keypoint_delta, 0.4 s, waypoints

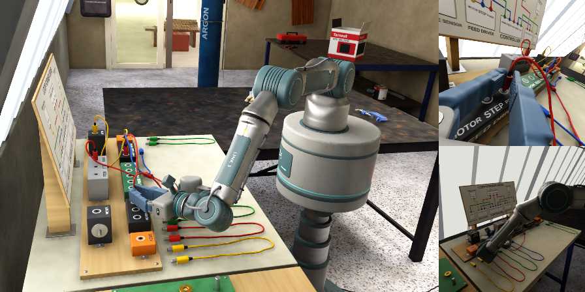R -183 578 1038, -83 10 55, 55 0 84, 11. Base. Camera 655, 3 38 92, 100 -7 0

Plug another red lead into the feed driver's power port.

R500507500505501508493501490 B500500500
